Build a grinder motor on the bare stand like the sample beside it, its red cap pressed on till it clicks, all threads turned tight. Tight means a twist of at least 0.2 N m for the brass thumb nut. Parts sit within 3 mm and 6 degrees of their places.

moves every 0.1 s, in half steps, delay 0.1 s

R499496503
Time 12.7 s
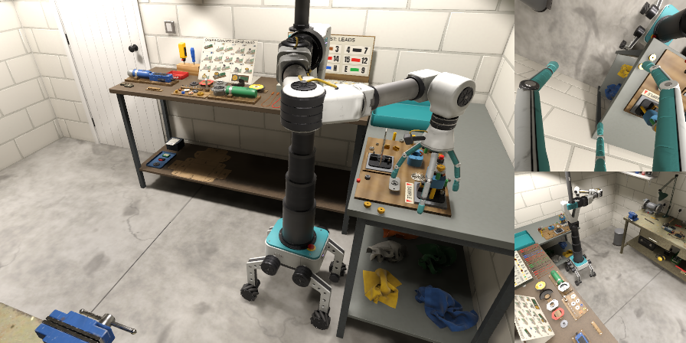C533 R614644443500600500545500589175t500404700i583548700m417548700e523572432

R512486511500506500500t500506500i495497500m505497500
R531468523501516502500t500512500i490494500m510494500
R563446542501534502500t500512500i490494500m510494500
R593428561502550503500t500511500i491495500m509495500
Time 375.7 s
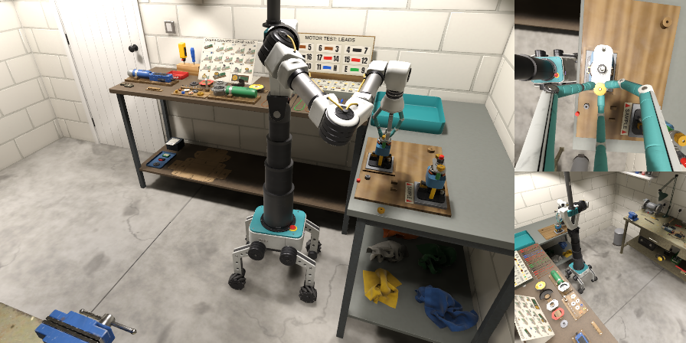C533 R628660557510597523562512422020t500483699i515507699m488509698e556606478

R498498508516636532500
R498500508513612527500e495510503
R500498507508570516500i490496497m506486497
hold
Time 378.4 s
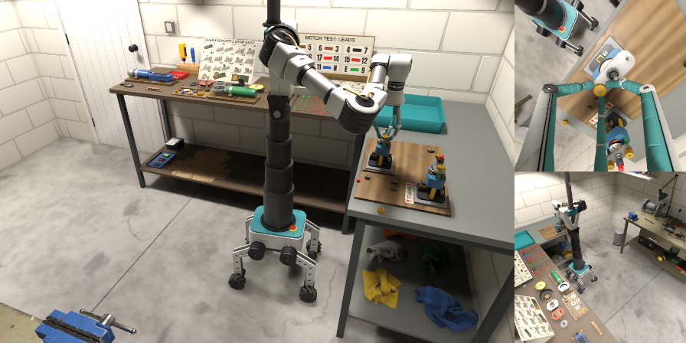C533 R629660558500600501598500480024t500482700i515508699m483510699e573602487

R498498504500506500500i499500500m502498500
R499498503500512500500t500506498i494497498m508495498
R499496503500520500500t500508497i491495496m511494496
R499496503500530500500
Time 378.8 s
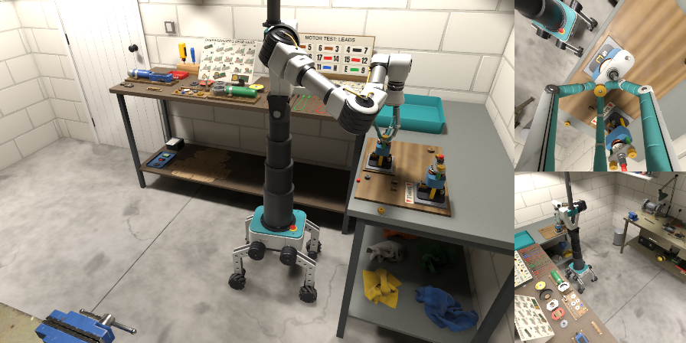C533 R628661558500600501597500475021t500483699i514508699m484509700e573602487

R499496503500536500500t500509498i490495497m510494497
R499496503499540498500t500508498m508494497
R499496503497540499500i490497497m508493497
R499498503498540501500m508492497
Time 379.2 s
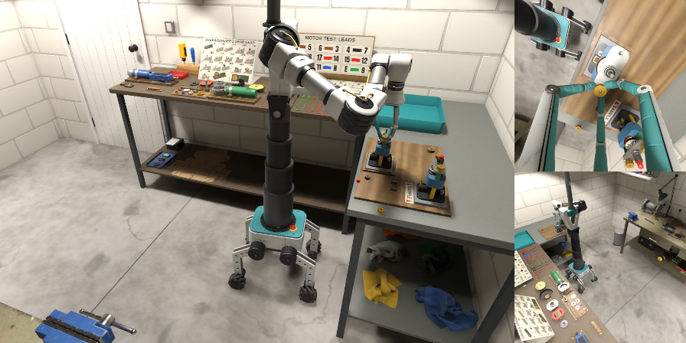C533 R629660558500600501590500456020t500484699i514506699m485511699e572603487

R498498501500536500500
R498498501500524500500t500508497i489500497m508489496
Rt500509497i487500497m509487496
Rt500510497i485500496m510486495
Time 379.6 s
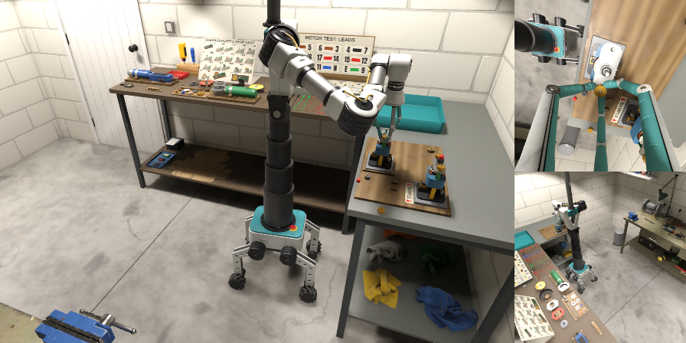C533 R629661558500600500580500440019t500485699i515505699m486511699e572605488

Ri484500496
R498496501m510485495
Ri484501496
R498496501500502500500t500519493i473495490m521479489
Rt500530487i460488480m534471480
R498496501500504500500t500534485i455485477m538469476
R498496501500506500500i455486477m539468476
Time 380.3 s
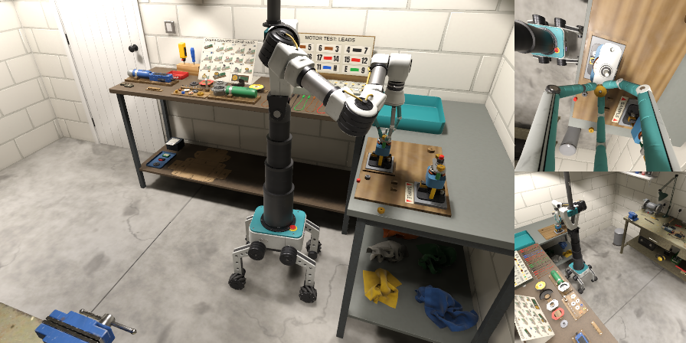C533 R629661559500600500579500439017t500487698i513504698m486511699e572605488

R498496501500512500500i456487477m539467475e496494493
R498496501500518500500i455488477e497486492
R498496501499522498500t500532486m538466475e500476488
R497496499499526498500
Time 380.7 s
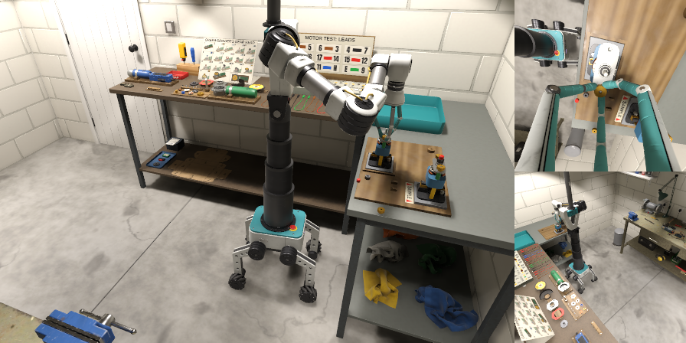C533 R629661559500600500574500433016t500487698i513504698m486511699e573603487

R497496499500526500500i455489477m538465475e497486492
R497496499500528500500
R497496499500528500500i454490477m537465475
R497496499500528500500
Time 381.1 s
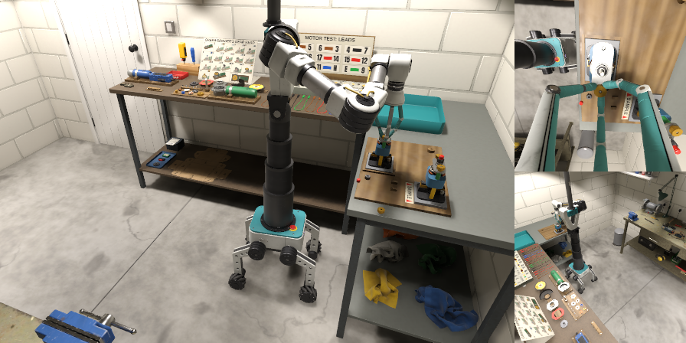C533 R629661559500600500563500422016t500487698i513504698m486510699e573601487

R497496499500528500500
R497496499498528501500i453491477m537464475
R496496501498528501500
R496496501500528500500
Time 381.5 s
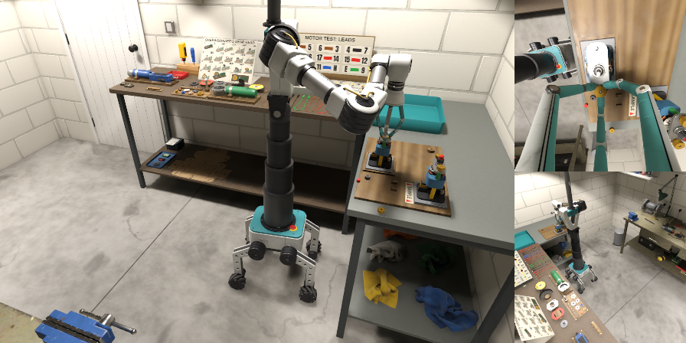C533 R629661558500600500552500415017t500487698i513504698m486510699e573602487

R496496501500526500500i453492477m537463475
R496496501500520500500
R496496501500514500500
R496496501500512500500t501531486i453494477m536463475
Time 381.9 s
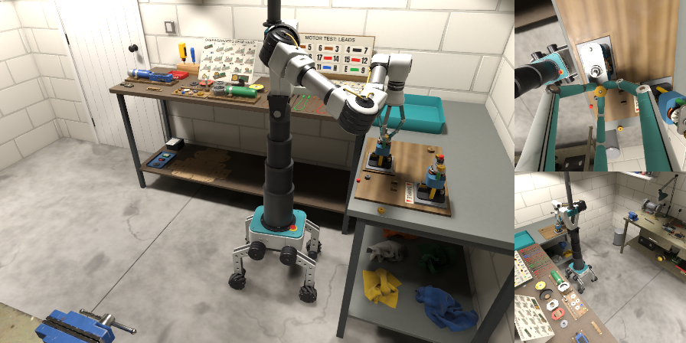C533 R629661558500600500540500408017t500487698i513504698m486510699e572603487

R496496501500512500500
R496496501500510500500
R496496501498510501500t501531486i452494477m536462474
R496496501500510500500
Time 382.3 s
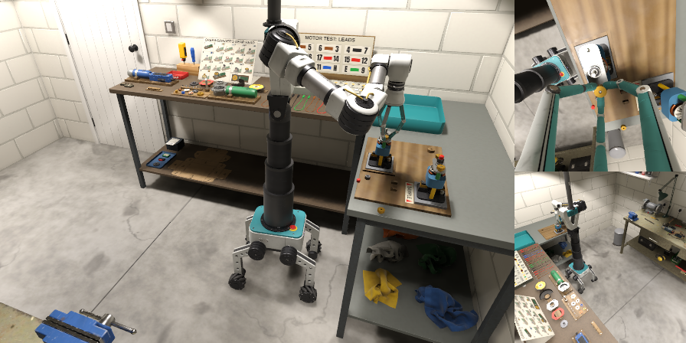C533 R629661558500600500535500406017t500487698i513505698m485510699e572603487

R497498502500500500500
hold
hold
hold
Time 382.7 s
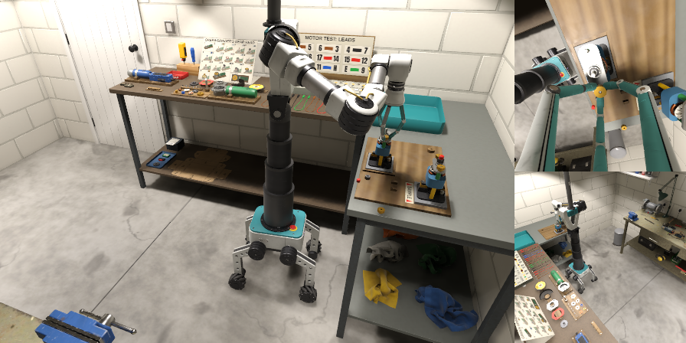C533 R629661559500600500535500406017t500487698i512506698m484509699e572603487

Rt501530487i453494477
Rt501528489i458489479m538470477
R497496502t500513495i481495493m517485492
Rt500499500i500500501m500500501
R497494502i500501500m499500500
R497492502t500499500i500502500m498500500
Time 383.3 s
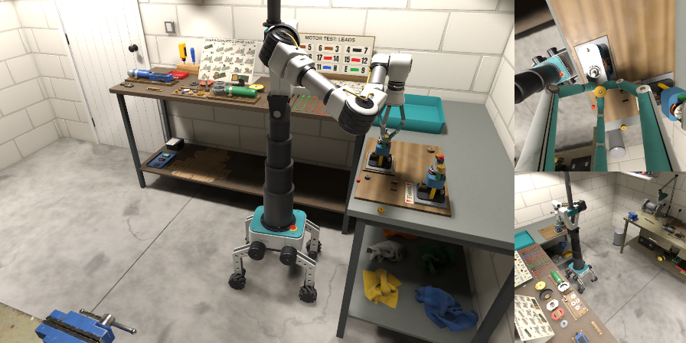C533 R629660558500600500535500406021t500484698i514505699m484511700e573603487

R497482502500500500500t500499499i500502499m498500499
R497466499500498500500t500497500i501503499m496501500e503472491
R492456481500480500500t500490501i508507500m493503500e492446474
R483454456500454500500i509507500m495502500e469440456
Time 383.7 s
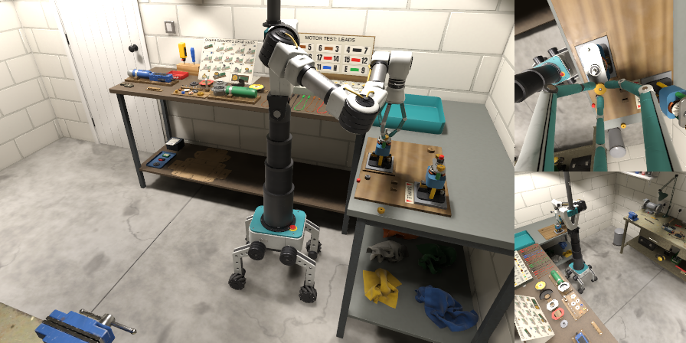C533 R629656558500600500538500407029t500480698i517510699m479512699e573599486

R475464425500426500500i506504501e442448445
R468480406500406500500e419462438
R464492394500394500500
R465498391500388500500
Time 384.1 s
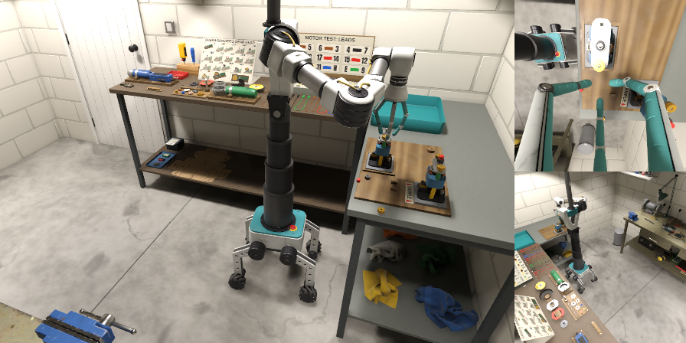C533 R624652543500600501577500436040t500474699i523514700m477513699e562592476

R464518390497388499500t500499500
R465546391497388499500
R462580391497388499500
R464604390498386501500
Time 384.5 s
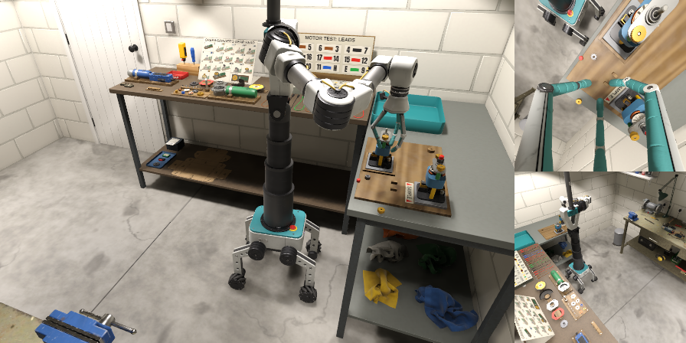C533 R619659524501600500600499496041t500473699i523514700m477513699e545590469

R464618390500386500500
R464622390500386500500
R464622390499388498500
R462620391497388499500
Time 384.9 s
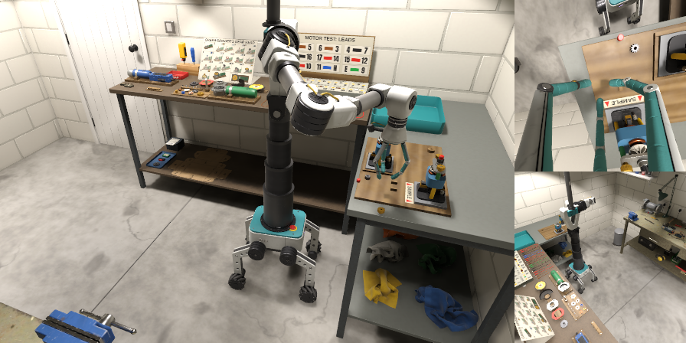C533 R613679504500600501581499559041t500473699i523514700m477513699e531591466

R467598402497400499500
R473570422499418498500
R482538450499446498500
hold
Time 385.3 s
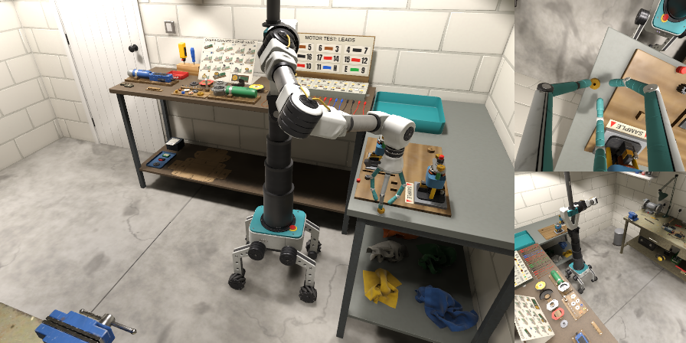C533 R609694489500600501542499591041t500473699i523514700m477513699e525592465

hold
R499498503
hold
hold
R501512504t500503500i496498500m503499500
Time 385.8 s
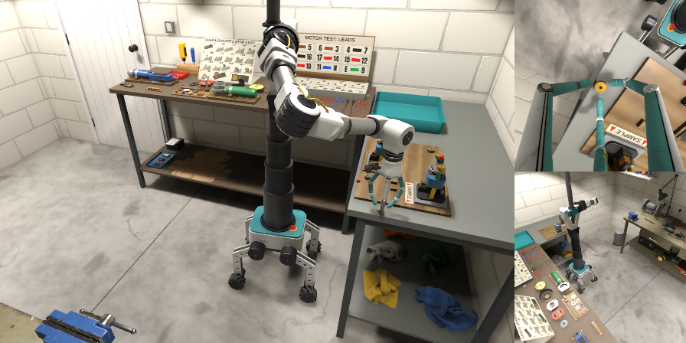C533 R608695488500600500538500592041t500473699i523514700m477513699e524592465

R501526504t500509500i492495500m508496500
R499526506t500511500i490494500m510495500
Rt500501500i497498499m502499500
Rt500505498i491495497m508495497
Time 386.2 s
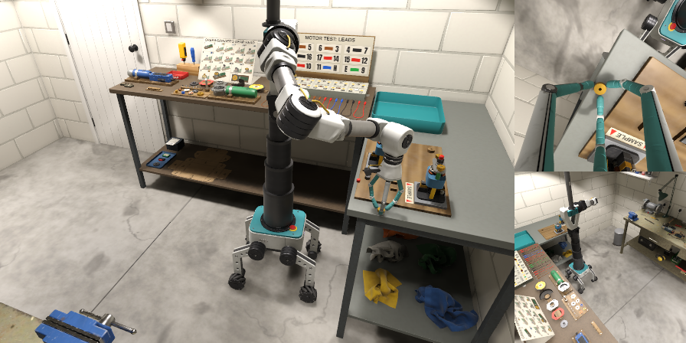C533 R608698489500600500539500592023t500482699i515509700m484509699e525593465

Rt500509497i488493495m511493496
Ri488493496m512493496
hold
hold
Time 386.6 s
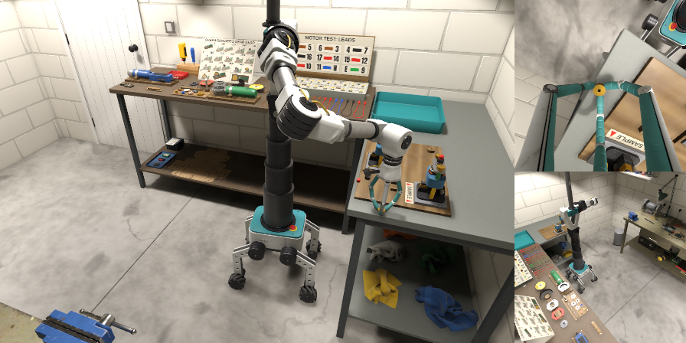C533 R608699489500600500539500592020t500483698i513508698m486509699e525593465

R499494503500498500500
R503478512500490500500
R509458528500478500500
R519426559500452500500
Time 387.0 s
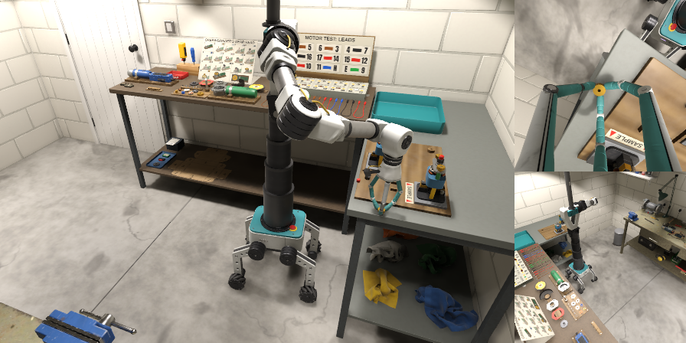C533 R609697489500600500536500593020t500483698i513508698m486509699e525593465

R527400590500426500500
R535384613500406500500
R539380622500398500500e566482507
R539380625498396501500
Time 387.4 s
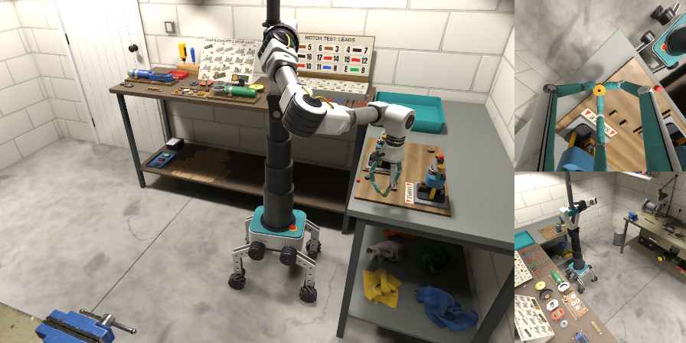C533 R613681504501600500494500600020t500483698i513508698m486509699e533591466

R539378625500396500500t500509498i488493496m512492496
R539378625500396500500
R539378625501394502500
R539382625501394502500
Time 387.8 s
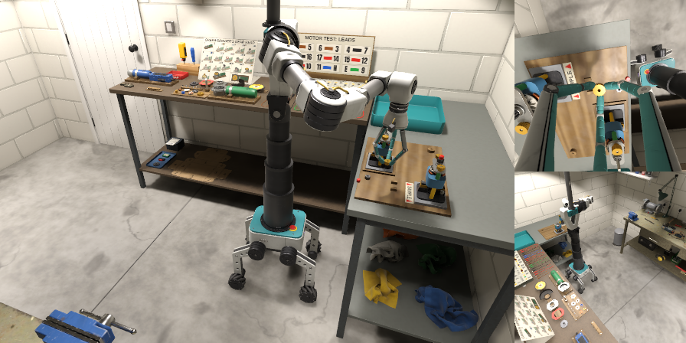C533 R620661525501600500437500578019t500482699i513508699m486508699e550588470

R539392625501394502500e610462545
R539418625500396500500
R538446624500396500500
R538476624500396500500
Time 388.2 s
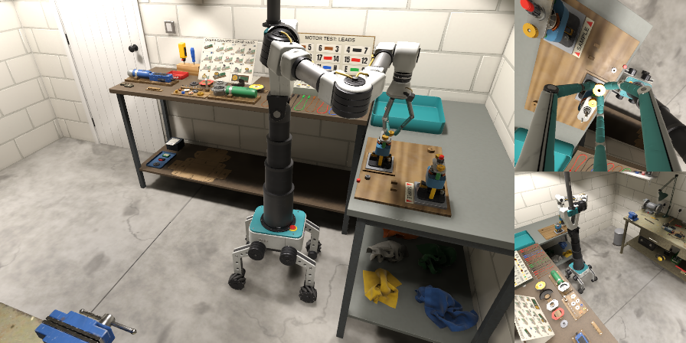C533 R627644546500600500404500526019t500482699i513508699m486508699e569582479

R538496624500396500500
R538528624500396500500t500508498i491494497m509494497
R535554616502402499500t500506498i493495497m507495497
R526566591502424499500t500508498i491494497m508494497
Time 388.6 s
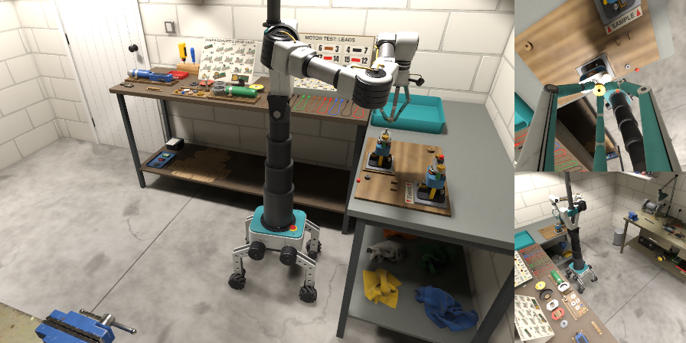C533 R633645566499600499406499466020t500482699i513508699m486508699e585585493

R518560560502450499500t500509497i490493496m510493496
R508538531502474499500t500510497i488493496m512493496
R502518513
hold
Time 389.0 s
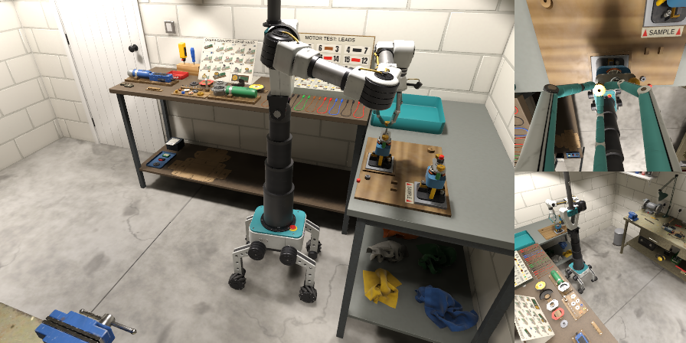C533 R636654577499600500420499440019t500483699i513508699m486508699e589589499

Rt500508497i490494496m509493496
Rt500506498i493495497m507494497
hold
R498500501
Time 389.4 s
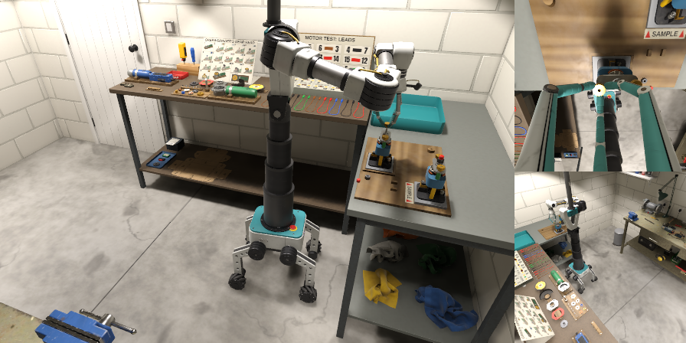C533 R636655577500600500421500439020t500482698i513508699m486508699e589590498

R497504499
R496506498
R497508499
R498508501
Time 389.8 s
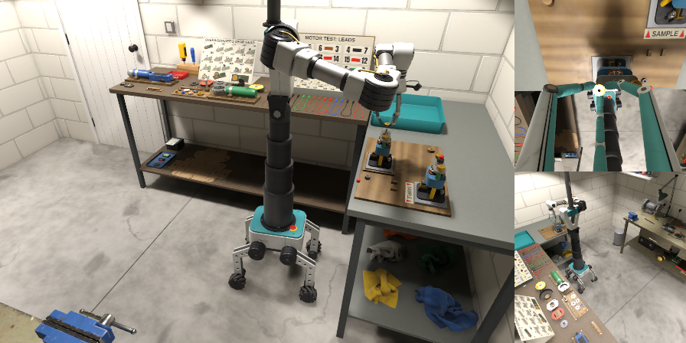C533 R636656576500600500421500439020t500482699i513508699m486508699e588590498

R499510503
R499510503
R499510503
R499508503
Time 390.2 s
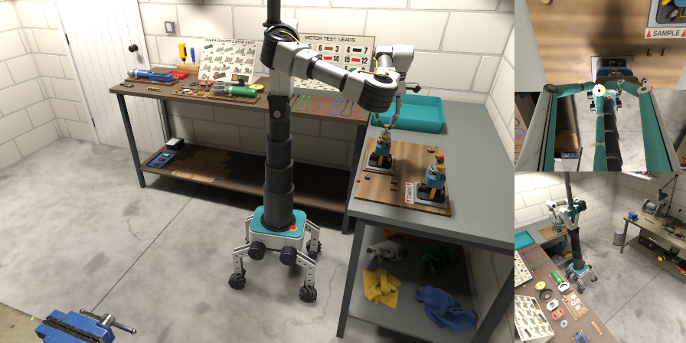C533 R636658576500600501420500439020t500482699i513508699m486508699e588591498

R499508503
R497506502
R498504504
Rt500507499i491493497m509494497
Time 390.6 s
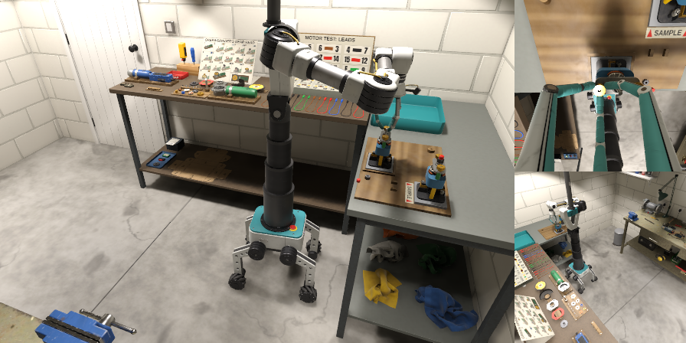C533 R636659576500600501420500439020t500482698i513508699m485508699e588592498

Rt500508498i489493496m511493496
R499498503t500509497i488492495m512492495
Rm512492496
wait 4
R500498507489522502500
R500500512477548505500
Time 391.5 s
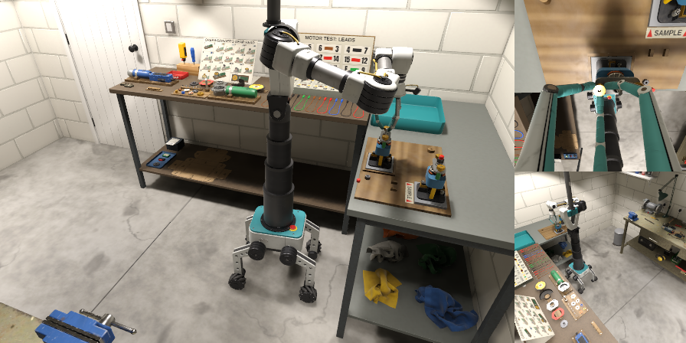C533 R636659576500600500420500440019t500483698i513508698m486509699e589592499

R503500515469578504500t500507498i491493496m510493496e549474557
R503500515467598500500t500505499i492495497m506494497e553446559
R503500512465614494500t500506499i489494496m507492497e549436557
R504500509466626489500t500507499i486493495m507490497e543424551
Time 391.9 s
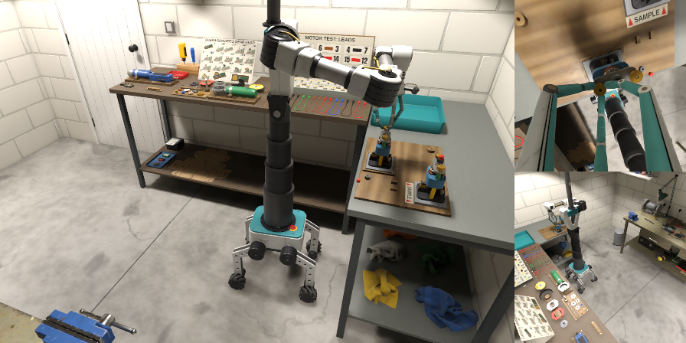C533 R636659577494599485402491481020t500483698i515508699m488510698e597585509

R503500508472636480500t500508498i484492494m507489497e530444538
R502498503477640472500e513466516
R501498502483644466500m507489497
R501498502484644465500i484493494
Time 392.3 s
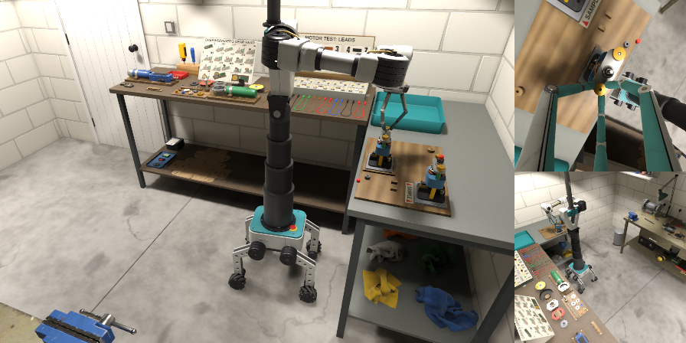C533 R636659577490597476418505557019t500483699i514508699m488510698e601578514

R501498502484646465500
R500498500484646465500
R500500500483646463500e498504497
R500500500483646463500
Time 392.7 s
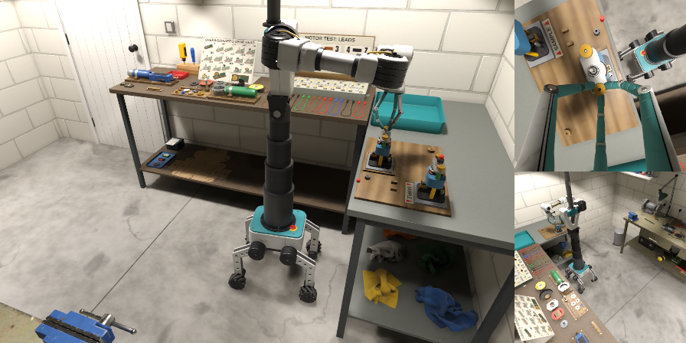C533 R636659577489597477491522597019t500482699i513507698m487509698e601580513

R500498500483644463500t500511496i487494495m507490497
R499498498484644465500
R499498498484646465500i489494497
R499498498484646465500e498504497
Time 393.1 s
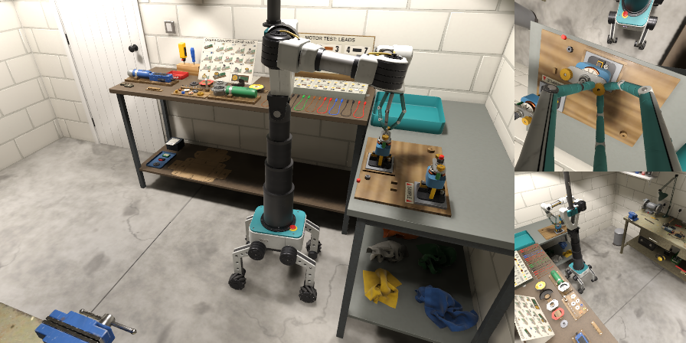C533 R636659577490597477562524575019t500482699i512508697m486508699e600581513

R497500499484646465500e502476499
R497500499484646465500i490491497m510490496e504470502
R497498499484646465500
R497500502484646465500
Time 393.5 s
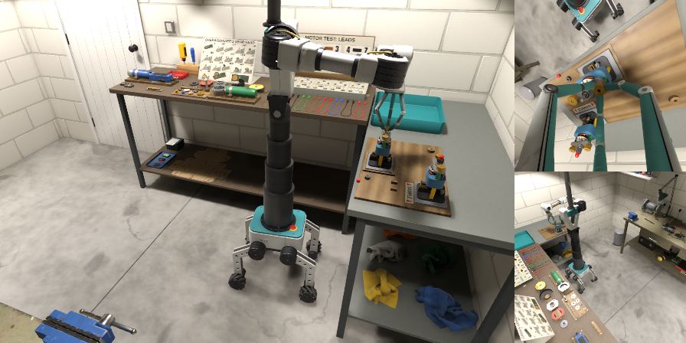C533 R637659577490597477600510499019t500483698i512509698m485508699e601578513

R497500502484644465500e500504500
R497500502483644466500
R497500502483644466500
R497500502483638466500
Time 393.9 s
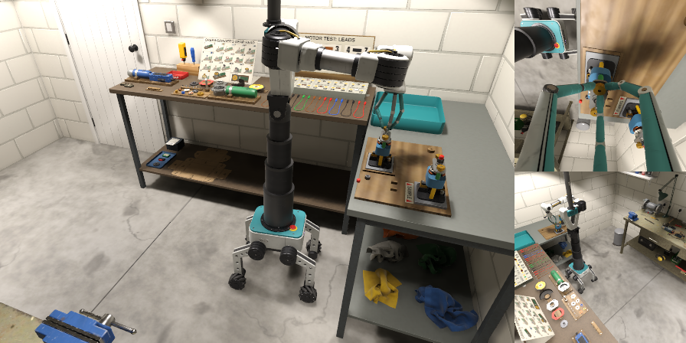C533 R637659577490597477556486418019t500484698i513509699m486509700e601578513

R498500504488598474500t500508498i489490495
R498500504493552486500
hold
R498500504499504498500i488490495m511489495
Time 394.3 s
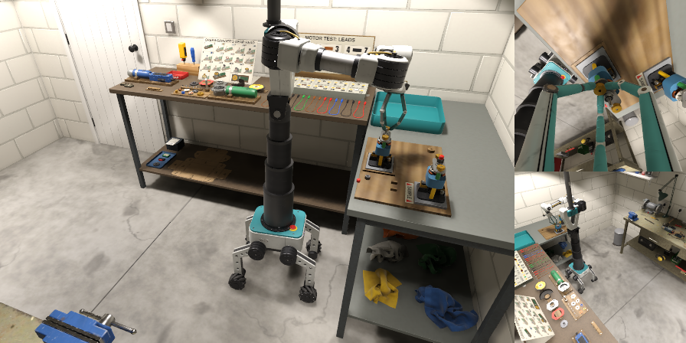C533 R636659577491597476504477403019t500484698i513509699m486509699e601580513

hold
hold
R499496503505454511500t500504499i494495497m505494497e501492502
R499492503510410522500t500499500i499500500m499500500
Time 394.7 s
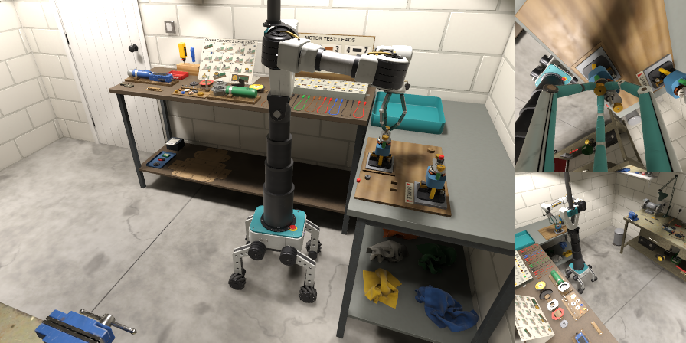C533 R636659577491597476504477403019t500484698i513509699m486509699e601579513

R499492503512374530500i501500500
R498494504514366532500t500499500i502500500m499501500
R497496502515364533500t500499500i502500500m499501500
R498496501513364535500e500492500
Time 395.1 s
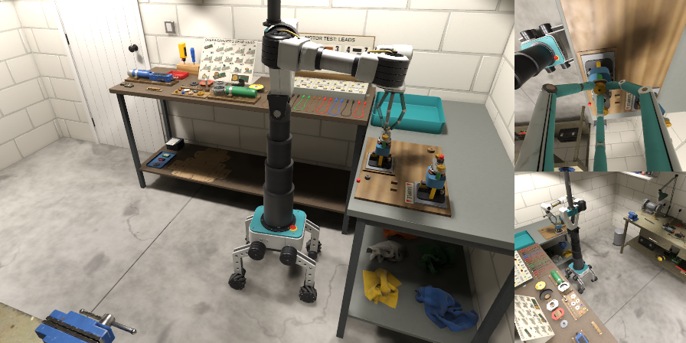C533 R636659577491597477568489428024t500481698i515510699m484510700e600578513

R499498503513364535500m500501500
R499498503515362533500t500501500
R498498504515362533500t500502500
R498498501515362533500e499492496
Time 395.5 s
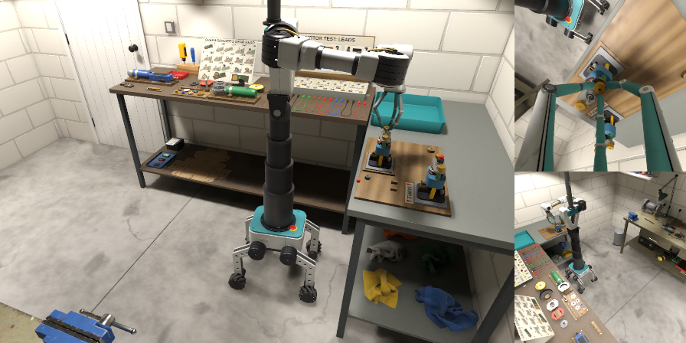C533 R636659577490597477599510499025t500481698i516510699m484511700e601577513

R499498503515364533500
R499498503515364533500
R499496503515364533500
R499498503515364533500e500494500
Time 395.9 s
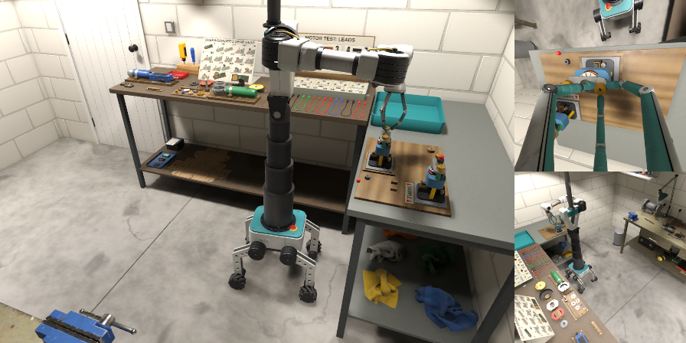C533 R636658577490597477566524571025t500482698i516510700m484511700e601576513

R498498504513362535500t500499500i502501500m498501500
R498498504513362535500
R498500504515362533500
R498500501515364533500t500498501i501500500m499500500
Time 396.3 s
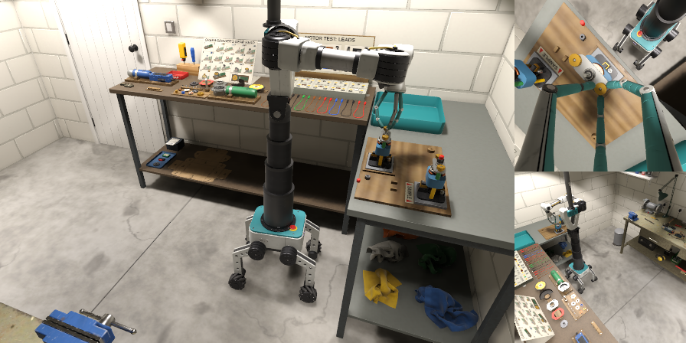C533 R636658577489597476489523597027t500481698i517511700m482512700e601576514

R498498501515364533500t500498501e499496498
R498498501515364533500t500498501
R498498504515362533500t500498501i501500500
R498498504515362533500
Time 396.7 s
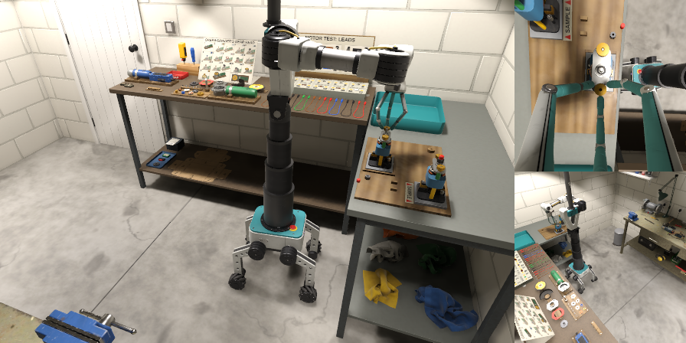C533 R636658576489596476420506559029t500479699i518511700m481511700e601575514

R498498504515362533500t500499500e501496502
R498498504515364533500
R498498504515364533500
R499498503515364533500
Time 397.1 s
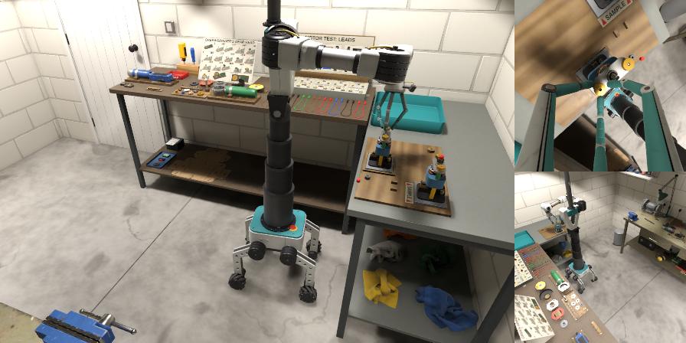C533 R636659577490596476403485483031t500478699i519511700m481511700e601575514

R498500501515364533500e499500498
R498504501514370532500
R498504504510408522500
R498504504506450513500
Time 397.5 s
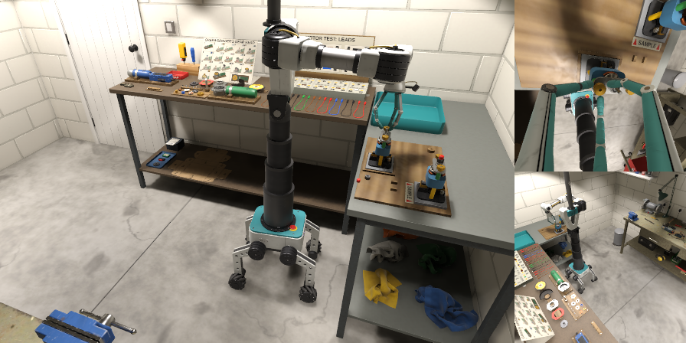C533 R636659577490596475447474419031t500478699i519511700m481511700e601575514

hold
hold
hold
hold
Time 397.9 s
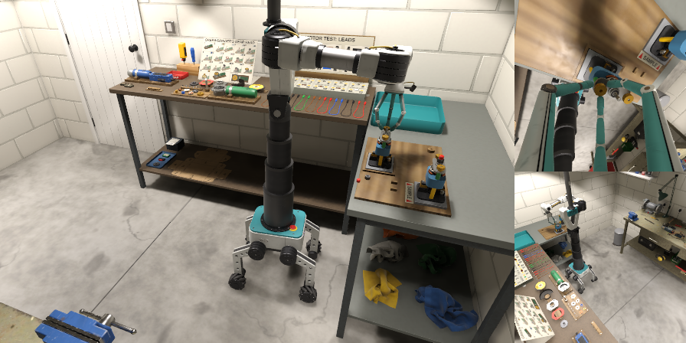C533 R636660577490596476459474413031t500478699i519511700m481511700e601575514

R498496501499502498500t500505500i496497500m505497500
R498496501501504497500
R499496503499510496500t500505500i496497500m505497500
R499498503498520494500t500501499i498499499m502498499
R499498503494554487500t500505498i493496497m507495497e502500503
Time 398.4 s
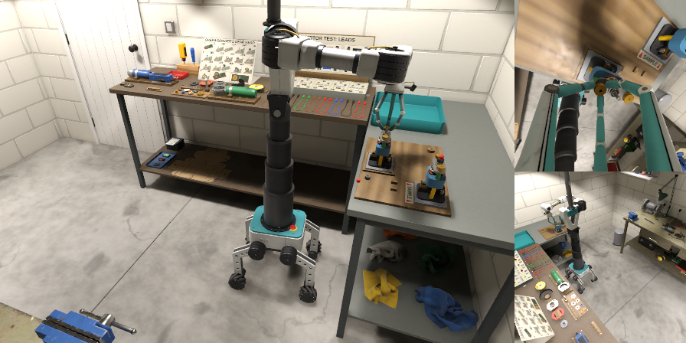C533 R636659577491597476454475415023t500482700i516509700m485510700e601575514

R499498503490592478500t500509497i488493495m512492495
R499498503486620471500t500510497i486493495m514490494
R499498503485632467500i486494495e500500500
R499498503485634467500m512489495
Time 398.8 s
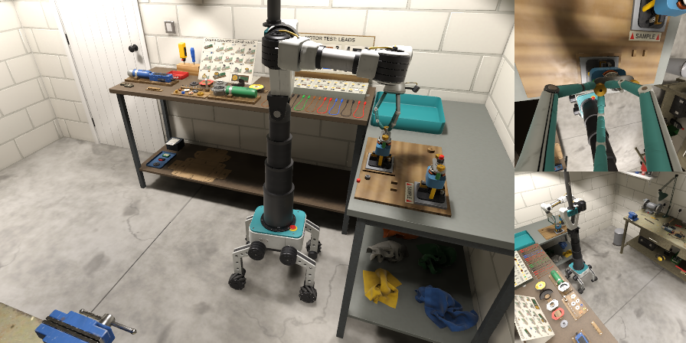C533 R636660577490597476411480458020t500484699i515508699m487510699e601576514

R499496503485636467500
R499498503485636467500m510489496
R499498503484636468500e500502500
R501498502484636468500
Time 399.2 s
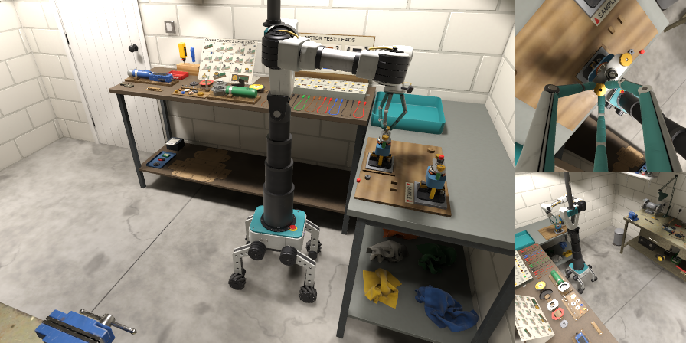C533 R636660577490597476407499536020t500483699i515508699m488510698e601576514

R501498502484634468500i485495495m508488496
R501498502485634467500
R498500501484636465500e499504498
R498500501483636466500
